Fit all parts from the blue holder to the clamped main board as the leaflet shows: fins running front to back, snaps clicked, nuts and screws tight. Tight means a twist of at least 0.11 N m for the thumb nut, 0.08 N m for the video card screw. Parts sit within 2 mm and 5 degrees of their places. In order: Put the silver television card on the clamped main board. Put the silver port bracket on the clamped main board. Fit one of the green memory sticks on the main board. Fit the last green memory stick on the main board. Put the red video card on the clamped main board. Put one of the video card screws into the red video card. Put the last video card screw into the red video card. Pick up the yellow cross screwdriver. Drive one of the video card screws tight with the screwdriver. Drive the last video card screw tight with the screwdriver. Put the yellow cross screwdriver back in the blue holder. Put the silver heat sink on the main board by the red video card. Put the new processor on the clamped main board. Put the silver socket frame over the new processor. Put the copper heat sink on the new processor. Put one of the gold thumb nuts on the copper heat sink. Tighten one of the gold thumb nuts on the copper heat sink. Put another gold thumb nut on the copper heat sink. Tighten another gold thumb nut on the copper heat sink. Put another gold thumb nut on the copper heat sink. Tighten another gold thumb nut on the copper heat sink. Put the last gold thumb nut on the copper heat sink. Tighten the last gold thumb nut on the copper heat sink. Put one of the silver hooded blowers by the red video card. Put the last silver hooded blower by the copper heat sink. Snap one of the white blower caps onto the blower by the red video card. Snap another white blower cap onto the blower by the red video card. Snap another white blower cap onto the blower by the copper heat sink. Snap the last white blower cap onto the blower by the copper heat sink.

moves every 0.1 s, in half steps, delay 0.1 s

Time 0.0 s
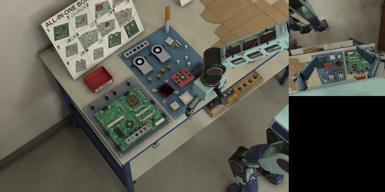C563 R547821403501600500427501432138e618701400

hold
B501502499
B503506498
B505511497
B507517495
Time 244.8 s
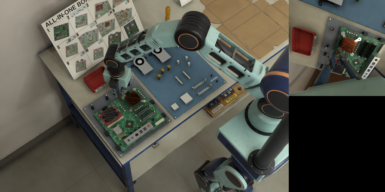C563 R467868439501600499591499459014e530740422

R498498504502606499500
R498498504502608499500e483502455
R498498504502606499500
R498498504503606500500
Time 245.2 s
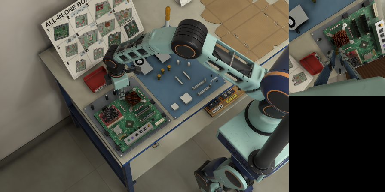C563 R467868439501600499532499405014e527740414

R498498504503606500500
R498496504503608500500
R498496504503606500500
R498496504503608500500
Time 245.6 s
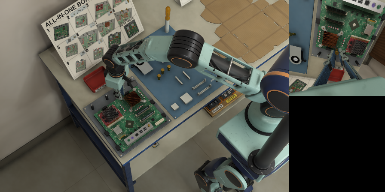C563 R468868439501600499453500412014e524741406

R498496504503606500500
R496496505503606500500
R496496505503608500500e487516460
R496496505503606500500
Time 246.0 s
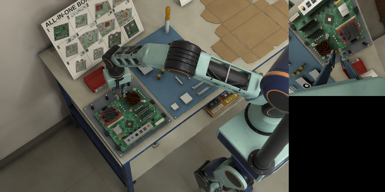C563 R468868439501600499403501474014e522743399

R496496505503606500500
R496496505503608500500
R496496505503608500500
R496496505503608500500e492520463
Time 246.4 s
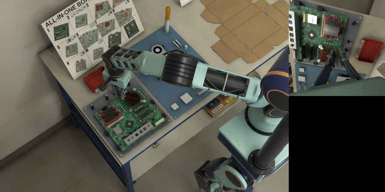C563 R467868439501600499415502553014e519747392

R496496505504608502500
R496496505504604502500
R496496505503606500500
R496496505503608500500
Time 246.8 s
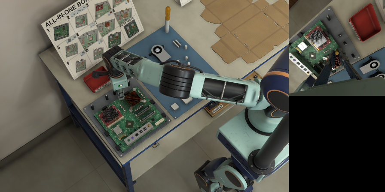C563 R468868439501600499480501598014e517751386

R496496505504598502500e494524472
R496496505504562502500
R496496505503514500510
R496496505501458502508
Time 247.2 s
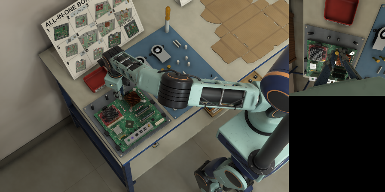C563 R468868439502600500545500589014e516756381

R496496505501414502500
R496496505501396502500
R496496505500392500500
R496496505500390500500e507480522
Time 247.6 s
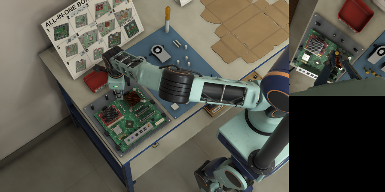C563 R467868439501600500496500600014e517752385

R498496504500388500500
R503500500500390500500
R504502502500394500500
R503502500500394500500
